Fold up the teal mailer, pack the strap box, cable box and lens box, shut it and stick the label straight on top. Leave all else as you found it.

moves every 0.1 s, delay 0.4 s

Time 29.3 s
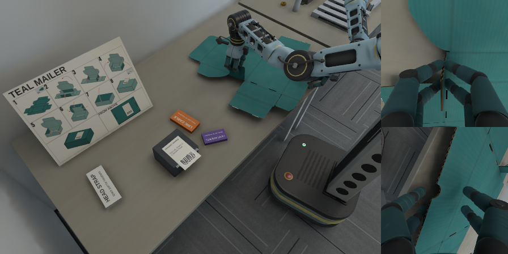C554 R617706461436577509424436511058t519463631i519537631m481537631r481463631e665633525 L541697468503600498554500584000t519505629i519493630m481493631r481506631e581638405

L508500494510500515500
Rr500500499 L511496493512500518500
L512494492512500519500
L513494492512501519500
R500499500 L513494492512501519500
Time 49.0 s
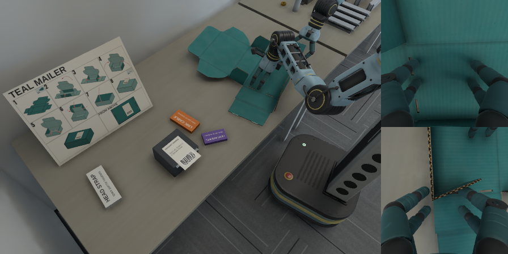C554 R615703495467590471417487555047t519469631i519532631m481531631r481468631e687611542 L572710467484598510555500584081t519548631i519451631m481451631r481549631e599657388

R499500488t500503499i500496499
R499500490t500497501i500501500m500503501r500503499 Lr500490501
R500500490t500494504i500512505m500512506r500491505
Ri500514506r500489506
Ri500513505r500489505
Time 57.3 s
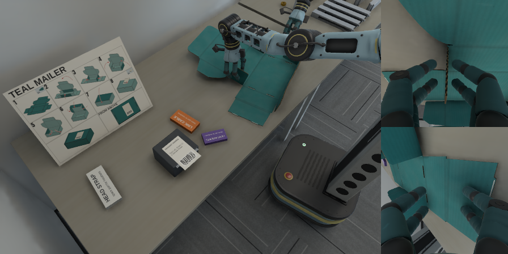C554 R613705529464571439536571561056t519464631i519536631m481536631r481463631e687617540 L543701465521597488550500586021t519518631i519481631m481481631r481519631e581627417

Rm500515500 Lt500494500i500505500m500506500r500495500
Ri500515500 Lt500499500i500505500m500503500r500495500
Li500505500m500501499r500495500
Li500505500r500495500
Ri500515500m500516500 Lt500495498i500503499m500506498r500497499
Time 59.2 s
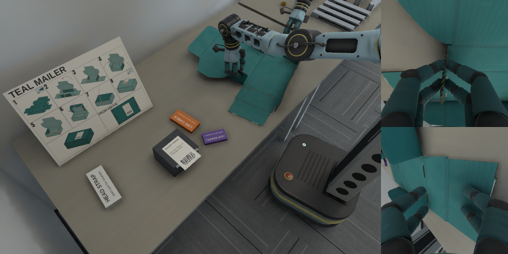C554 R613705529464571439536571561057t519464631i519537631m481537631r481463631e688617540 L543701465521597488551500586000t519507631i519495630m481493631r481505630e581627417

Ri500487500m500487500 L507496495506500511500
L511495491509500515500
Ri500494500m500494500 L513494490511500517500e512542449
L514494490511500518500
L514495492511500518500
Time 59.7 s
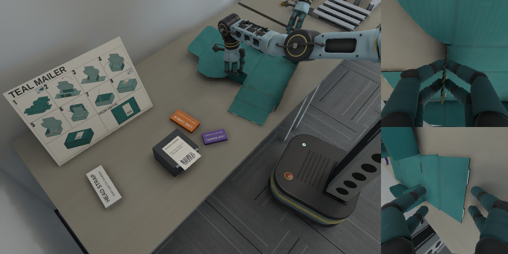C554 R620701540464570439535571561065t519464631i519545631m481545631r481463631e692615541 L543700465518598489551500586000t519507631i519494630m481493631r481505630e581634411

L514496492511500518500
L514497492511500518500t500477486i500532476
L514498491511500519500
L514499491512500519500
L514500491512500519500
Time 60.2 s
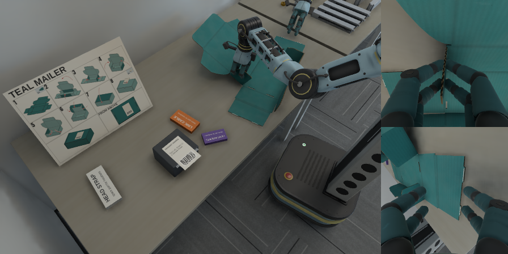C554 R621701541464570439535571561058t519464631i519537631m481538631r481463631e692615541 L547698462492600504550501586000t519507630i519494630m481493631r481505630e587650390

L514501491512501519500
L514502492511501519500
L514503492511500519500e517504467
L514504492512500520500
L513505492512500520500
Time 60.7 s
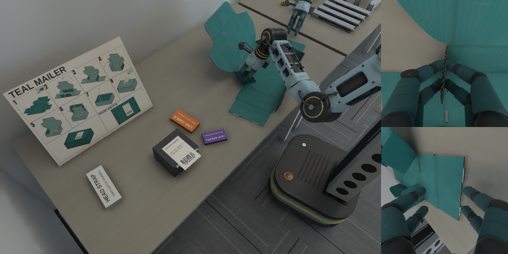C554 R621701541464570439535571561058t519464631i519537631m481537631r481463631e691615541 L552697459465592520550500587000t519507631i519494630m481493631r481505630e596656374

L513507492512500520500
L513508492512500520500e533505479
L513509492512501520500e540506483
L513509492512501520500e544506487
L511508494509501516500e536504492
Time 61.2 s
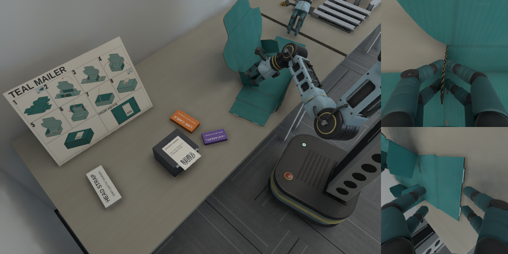C554 R621701541464571439535571561058t519464631i519537631m481537631r481463631e691615541 L557698456442574534550500587000t519507631i519494630m481493631r481505630e604657361

hold
R500499499
hold
hold
hold
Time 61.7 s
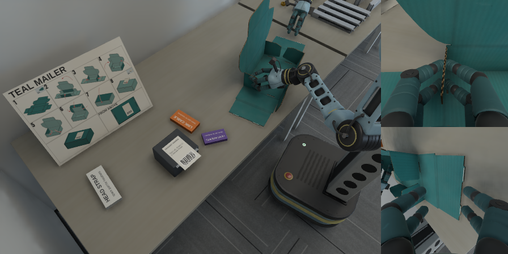C554 R621701541464571439535571561058t519464631i519537631m481537631r481463631e691615541 L562701454426551544551500586000t519507631i519494630m481493631r481505630e618659356

hold
hold
R501499499
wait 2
Li500532475m500534476r500469478
R500501499 L500499498502500499500
R500503499 L499498497505500498500e507500496
R499504499 L498496496506500497500
R499505498 L498495495507500497500e511499495
R499505498 L498495495507500497500e511499495
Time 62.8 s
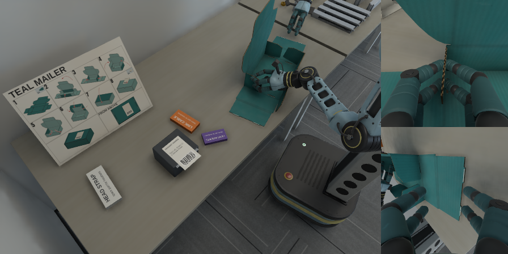C554 R621701541464571439535571561058t519464631i519537631m481537631r481463631e691615541 L562701454425549544551500586000t519507630i519494630m481493631r481505630e619659356

R499505498 L499496495507500497500e511499496
R499505499 L499497497e510500498
R498505497 L499498498504500499500e510500501
R495503491e498506498 Le511501502
R491501483 L500499498
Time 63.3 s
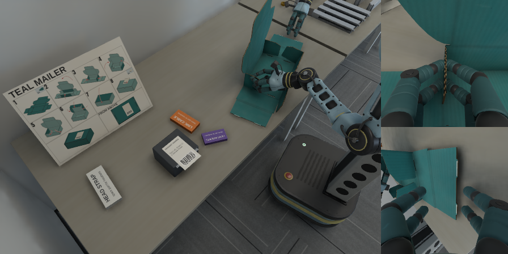C554 R620703541464570439535571561058t519464631i519537631m481537631r481463631e690617540 L561699453427549548551490586000t519507631i519495630m481493631r481505630e623659353

R488500478 Le511501503
R488499476
R494497481 L501500500500500501500e512502507
R501495487500499500500 L502502501497500503500e513503510
R505491491 L502504503495499504500
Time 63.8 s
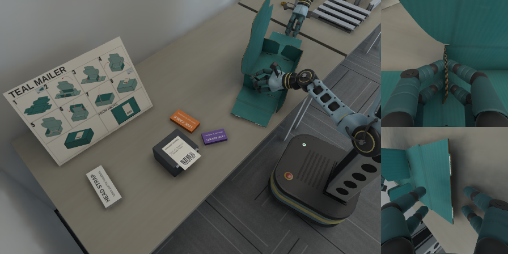C554 R618705537464571439535571561058t519464631i519537631m481537631r481463631e689619540 L561699452428548550551486585000t519507631i519495630m481493631r481505630e627659353

R505486492 L503504503494500505500e512503514
R502476491 L503504503494500505500
R498468489 L502504502494500504500
R493462484m500499500 L502503501496500503500
R489460480 Lm500532477r500468476
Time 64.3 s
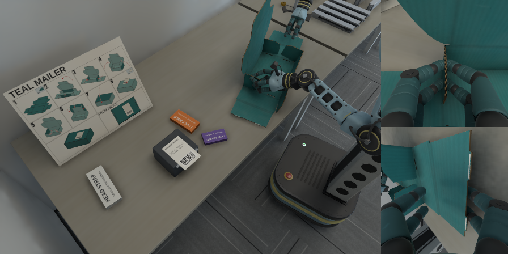C554 R617703531465571439535571561058t519464631i519537631m481538631r481463631e692617540 L561700453427548548550491586000t519507631i519495630m481493630r481506630e632660357

R485459474 L501500500
R482460468
R479464462m500498500
R477470458e489489503
R475477455e484494502
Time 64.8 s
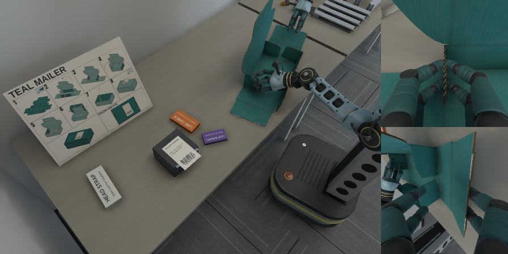C554 R614689525465571439535570562058t519464631i519538631m481538631r481463631e697609542 L562701454425548545551499586000t519507630i519494630m481494630r481506630e633660360

R474483453e479497501
R474490452e475500500
R475496454m500498500
R483499468
R492499483
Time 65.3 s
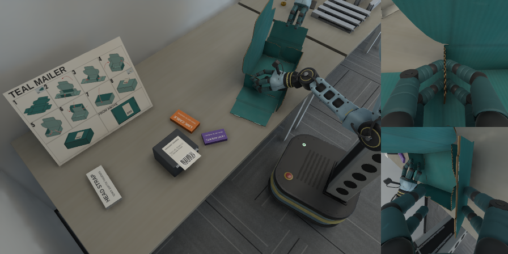C554 R605676509465571439535570562058t519464631i519537631m481538631r481463631e693606543 L562701454425548545551499586000t519506630i519494630m481494630r481506630e633660360

R498499494
hold
Rm500497500
hold
hold
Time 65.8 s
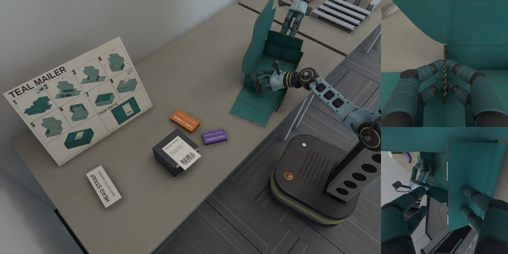C554 R597674495465571439535570562058t519464631i519538631m481538631r481463631e686606543 L562701454425548545551499586000t519506630i519494630m481494630r481506630e633661360

R510498519i500499500m500496500 L501500499499500501500t500478487m500532478r500467475
R519497538500500501500t500501500m500497500r500501500 L501501499499500502500
R527501553501501502500t500505500i500493500m500494500r500507500
R529508557501502503500t500501500i500499500m500499500r500501500 L502502500499500502500
R529512558501503504500t500503500i500495500m500494500r500505500 L502502500499500502500
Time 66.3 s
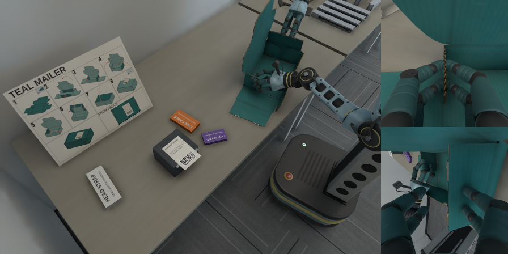C554 R597674495465571439535571561058t519464631i519538631m481538631r481463631e686606543 L562701454425548545551499586000t519506630i519494630m481494630r481506630e634661360

R529515557500504504500t499500500i500499500m500499500r500501500 L501502500499500502500
R530518556498503505500t500504500i500493499m500494499r500507499e518504497 L501502500499500502500
R529523554495502505500t500508499i500488498m500489498r500512498e508507497 L501503500499500502500
R527531547493501505500t500511499i500484497m500484497r500516497e494515498 L501503500498500502500
R521537538492501505500t500498501i500503501m500503501r500496501e486524496 L501503500498501502500
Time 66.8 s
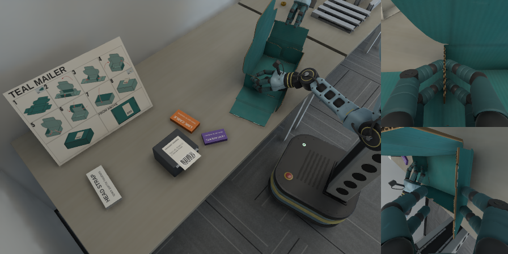C554 R608676517461570440534571561051t519467631i519533631m481533631r481467631e700606543 L562701454423547544550501586000t519506630i519494630m481494630r481506630e634661361

R510537517493500504500e485530493
R498531495494500503500i500510502e488531491
R488515476t500497500e496517494
R482498465499501501500t500498500i500504500m500503500r500496500
R477489458502502500500t500498500r500496501 Lt499481489i500535474r500466474
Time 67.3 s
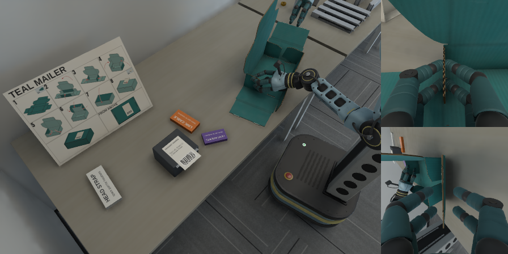C554 R619688538454561435530579553036t519472631i519524630m481525630r481476630e698614541 L563702454422545544550503586000t519506630i519493630m481494630r481506630e635661361

R475487454504503500500t500497500i500503500m500503500r500495502
R476485456506503500500r500496502 L502502500499501500500
R478486457507504500500t500496500i500504500m500505500r500495501 Lm500530479
R478491457511506499500t500497500i500504500r500497500
R479498458515507499500e493486505
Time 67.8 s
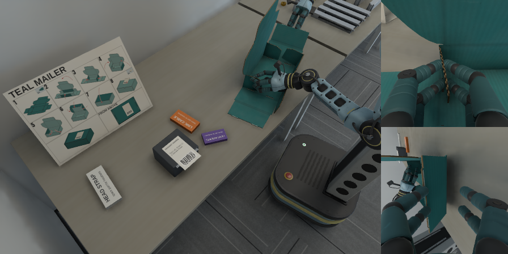C554 R613691528452557433528582550051t519466631i519533631m481533631r481466630e698617540 L562702454422545543550503587000t519504630i519491630m481495630r481508631e635661361

R483504464518508499500e488486505
R488508472520509500500t500501500i500498500m500498500r500501500e482484505
R492510480520508501500t500505499i500492499m500492499r500507500
R495510484520507501500t500506499i500490499m500489499r500513500
R496509489521506500500t500506499i500490499m500488499r500516500
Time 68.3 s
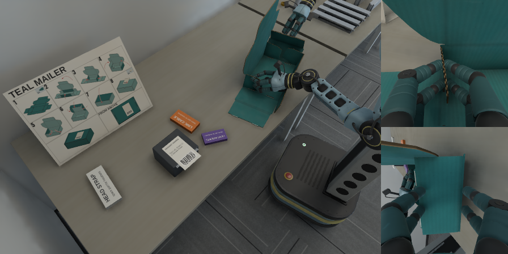C554 R604688510449567447534573560059t519462631i519537631m481537631r481456631e697612542 L563702454422545544550503586000t519504630i519492630m481495630r481507631e635661361

R496508493522506500500t500504500i500492499m500487499r500518500e495520495 Lr500465473
R496508496523506501500t500504500i500491499m500487499r500520500e500530492
R496508498523506502500t500500501i500500501m500499501r500504501e505540487
R497508499522506503500t500502500i500495500m500495500r500509501e507545482
R499506501521506503500t500496501i500507501m500504501r500513500e509544480
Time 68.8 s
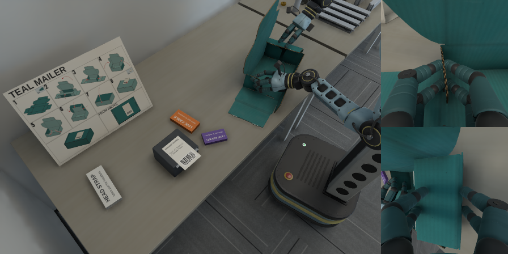C554 R601692503445580475541552575046t519469630i519531630m481535631r481450631e692611542 L563702454422545544550503586000t519504630i519492630m481495630r481507631e635660361

R500504503516505502500t500497500m500503500r500517499e506531485
Ri500505500r500520499e503517491
Ri500502500m500501500r500516498
Rr500515498
Rr500515498
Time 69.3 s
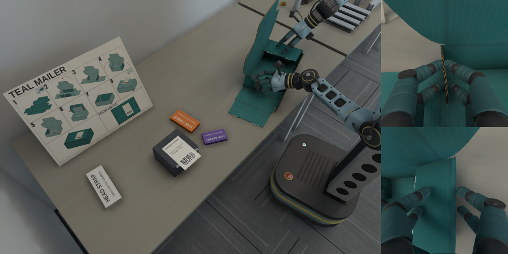C554 R599694502441581504545529584044t519469631i519529631m481531631r481457631e694627536 L563702454422545544551503586000t519505630i519492630m481495630r481507631e635661361

hold
R502504504504500499500m500499500r500508500 Lt500481489m500530480r500465472
R502507506511501498500e497512493
R502509507517502497500t500502500i500498500m500497500r500505500e496520488
R501509506520502498500t500506499i500491499m500491499r500510499e496525484
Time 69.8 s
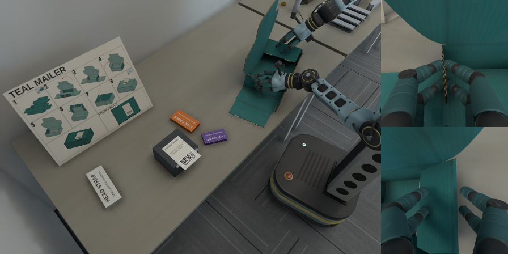C554 R599694502441580509547526585049t519467631i519533631m481533631r481466631e694628535 L563702454422545544551503586000t519505630i519492630m481495630r481507631e635661361

R501509506519502499500e498524483
R500510507516502501500e500521484 Li500535474m500531479
R500510507513502502500m500497499e502517487
R499512508510501502500e503514488 L499502500
R498513507507501502500e503513489
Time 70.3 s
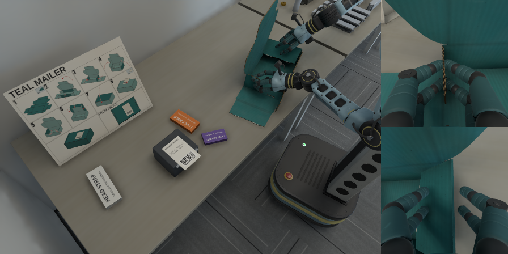C554 R599695504441578522547511587041t519471630i519528631m481528631r481464631e693635531 L563702454422545544551504586000t519505630i519493630m481494631r481507630e635661361

R496515506506501501500e501514488
R495517504505502500500r500511500e498515487
R494519503505502499500e497515485
R495521503e497515485
R497523504e499514486
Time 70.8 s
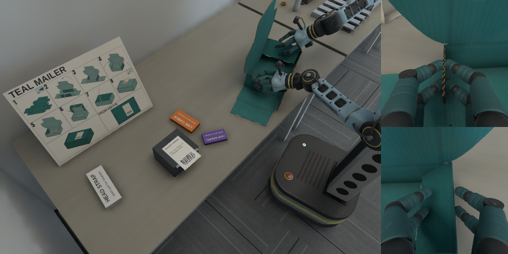C554 R598696503436571531547504588035t519473630i519524630m481524630r481465630e695640527 L563702454422545544551504586000t519506631i519493630m481494631r481506630e635661361

R499523506504501497500e501512488
R500522507e501511489
R501520507e501509490
hold
hold
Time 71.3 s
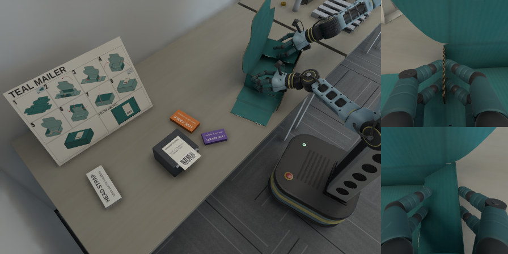C554 R596698503434568532548505588040t519473630i519529631m481528630r481463629e696644523 L563702454422545544551504586000t519506630i519493630m481494631r481506630e635661361

hold
hold
hold
hold
Lr500465471
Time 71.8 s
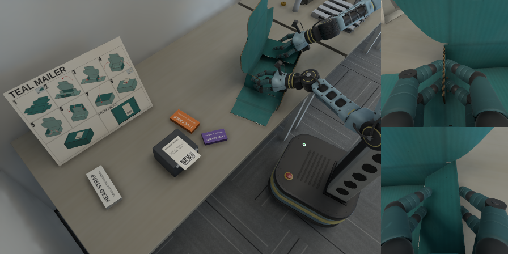C554 R596699503434568532548506588039t519473630i519529631m481528630r481461629e697645521 L563702454422545544551504586000t519506631i519493630m481494631r481506630e635661361

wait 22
Li501534475m501531478r501465472
hold
hold
hold
hold
hold
hold
Lt499481490i501534475m501531478r501465472
hold
hold
hold
hold
hold
hold
hold
hold
hold
hold
R502517507
hold
R502517508e500507492
hold
hold
hold
hold
hold
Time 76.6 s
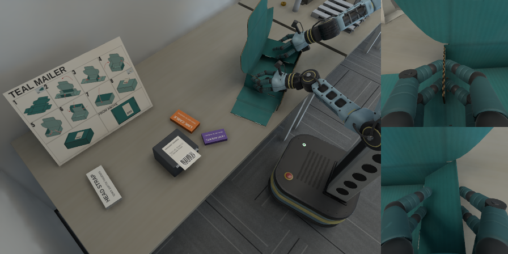C554 R596699503434568532548506588039t519473630i519529631m481528630r481461629e698646521 L563702454422545544551504586000t518506631i519493630m481494631r481506630e635661361

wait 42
Lt500481489m501532477r501465470
Re499507493
R502517508
hold
hold
hold
hold
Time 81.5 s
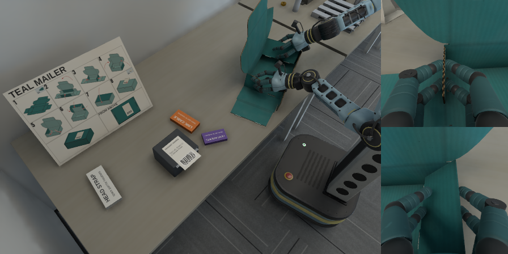C554 R596699503434568532548506588039t519473630i519528631m481528630r481461629e698646520 L563702454422544544551504586000t519506631i519493630m481494631r481506630e635661361

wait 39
Li501533476m501532477r501465471
hold
hold
hold
hold
R503517508e500507491
Re502507490
hold
hold
R502517508
hold
hold
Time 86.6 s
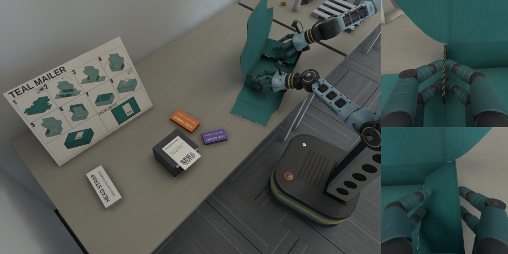C554 R596699503434568532548506588038t519473630i519528631m481527630r481460629e699647519 L563702454422545544551504586000t519506631i519493630m481494631r481506630e635661361

hold
hold
hold
hold
hold
hold
hold
hold
hold
hold
hold
hold
hold
hold
hold
hold
hold
hold
hold
hold
hold
hold
hold
hold
hold
hold
hold
hold
hold
hold
hold
Lt499481490i501533476m501532476r501465471
hold
hold
hold
hold
hold
hold
hold
hold
hold
hold
hold
hold
hold
hold
hold
hold
hold
hold
hold
hold
hold
hold
hold
hold
hold
hold
hold
hold
hold
hold
hold
hold
hold
hold
hold
hold
hold
hold
hold
hold
hold
hold
hold
hold
hold
hold
hold
hold
hold
hold
hold
hold
hold
hold
hold
hold
hold
hold
hold
hold
hold
hold
hold
hold
hold
hold
hold
hold
hold
hold
hold
hold
hold
hold
hold
hold
hold
hold
hold
hold
hold
hold
hold
hold
hold
Lt500481489i500533477m500533475r500465470
hold
hold
hold
hold
hold
hold
hold
hold
hold
hold
hold
hold
hold
hold
hold
hold
hold
hold
hold
hold
hold
hold
hold
hold
hold
hold
hold
hold
hold
hold
hold
hold
hold
hold
hold
hold
hold
hold
hold
hold
hold
hold
hold
hold
hold
hold
hold
hold
hold
hold
hold
hold
hold
hold
hold
hold
hold
hold
hold
hold
hold
hold
hold
hold
hold
hold
hold
hold
Lt500482490i500533476
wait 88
Lt499482491i501534475m501533475r501465471
hold
hold
hold
hold
hold
hold
hold
hold
hold
hold
hold
hold
hold
hold
hold
hold
hold
hold
hold
hold
hold
hold
hold
hold
hold
hold
hold
hold
hold
hold
hold
hold
hold
hold
hold
hold
hold
hold
hold
hold
hold
hold
hold
hold
hold
hold
hold
hold
hold
hold
hold
hold
hold
hold
hold
hold
hold
hold
hold
hold
hold
hold
hold
hold
hold
hold
Lt500481490m500533476
hold
hold
hold
R503516507
R505510506501501494500e501504496
R506504504496500492500e505503496
R508497502492500491500e507502496
R509491499490499492500e508500497
R509490498488499494500t500499501i500498500m500498500r500514500e508496502
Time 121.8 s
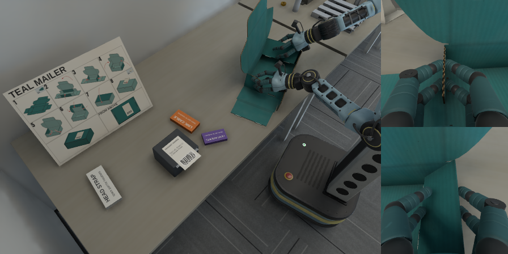C554 R596699503434568532548506588038t519473630i519527631m481527630r481460629e700647518 L563702454422544544551503586000t519506631i519493630m481494631r481506630e635661361

R506491498485498496500t500495501i500504500m500503500r500507500
R504494499483497497500t500493501i500507501m500507501r500499500
R503495500481497498500t500494500i500508500m500508500r500496500
R503495501480496498500t500495500i500507500m500507500r500494500
R502494503479496498500t500496500i500506500m500506500r500493500
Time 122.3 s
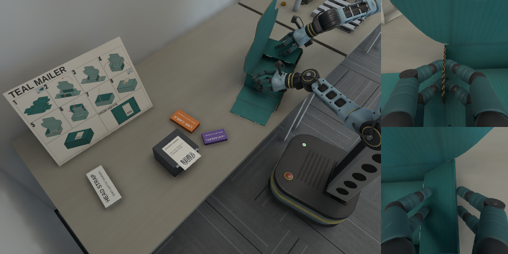C554 R599696503440578519548515586038t519472630i519526631m481527630r481469631e703646519 L563702454422545544551504586000t519506631i519493630m481494631r481506630e635661361

R502493505478495498500t500497500r500494500
R502492506478494499500t500497500i500503500m500503500r500495500
R503491509478494499500r500499500
R503490512478494500500r500501500
R505489515479493500500
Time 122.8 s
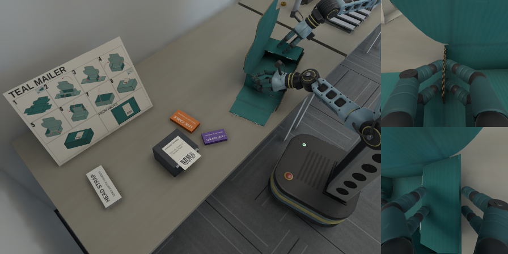C554 R600694502443582493544539581056t519464631i519536631m481538631r481463631e706640525 L563702454422545544551504586000t519506631i519493630m481494631r481506630e635660361

R506488516480493501500m500499500
R504491512485495501500m500498500
Rm500497500
R500498501
hold
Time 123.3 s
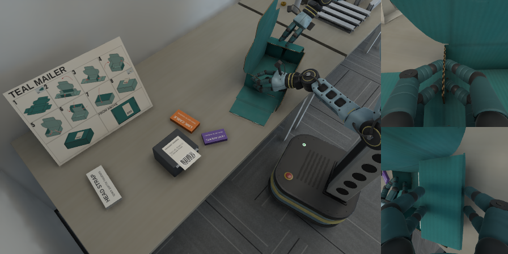C554 R602690507446575462538562568061t519462631i519538631m481541631r481461631e707633530 L563702454422545544551504586000t519506631i519493630m481494631r481506630e635660361

Rm500497500
hold
R499504494504502500500m500497500
R497509486510505499500
R496512482515507499500t500503500i500495500m500495500r500505500
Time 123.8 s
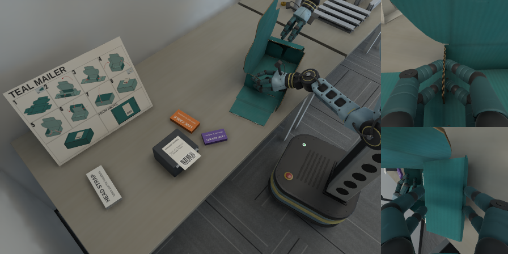C554 R603688509446570453535569563061t519462631i519538631m481540631r481461631e707633530 L563702454422545544551504586000t519506631i519493630m481494631r481506630e635660361

R496510484518507500500t500501500i500499500m500499500r500501500
R496508489520507500500t500502500i500497500m500496500r500503500
R497507493520506499500i500500501m500499500r500501500
R497507495521506499500t500503500i500496500m500496500r500504500e494512493
R498506496521506500500t500506499i500491499m500491499r500509499
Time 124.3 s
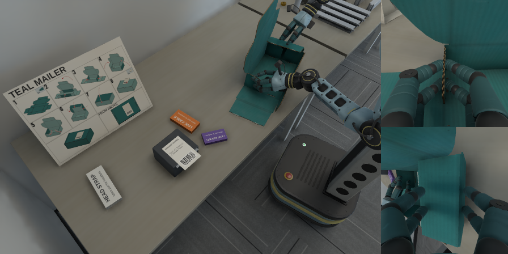C554 R602691505445576467540559570057t519463631i519536631m481537631r481464631e707634529 L563702454422545544551504586000t519506631i519493630m481494631r481506630e635660361

R498505497521505502500t500510499i500484497m500484498r500516498
R498505498521505502500t500513498i500480496m500479496r500522496
R499504499518504502500t500498501i500505501m500502501r500502501
R499502499i500512502m500508501r500494501
Rt500492501i500515502m500512501r500490501
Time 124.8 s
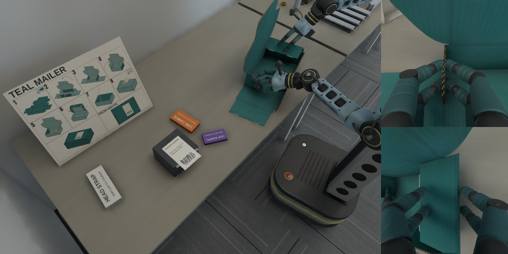C554 R601694503443582496546536581043t519469630i519529630m481531631r481466631e705639526 L563702454422545544551504586000t519506631i519493630m481494631r481506630e635661361

Ri500506500m500506500r500492500
Rm500501500r500495500
hold
hold
hold
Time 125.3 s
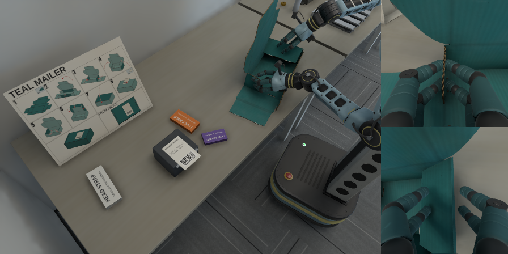C554 R601695504442580511549524584050t519467631i519534631m481534631r481467631e704643523 L563702454422545544551504586000t519506631i519493630m481494631r481506630e635661361

Rr500500501
R500501500r500501501
hold
Rr500502500
Rr500503500
Rr500504500
hold
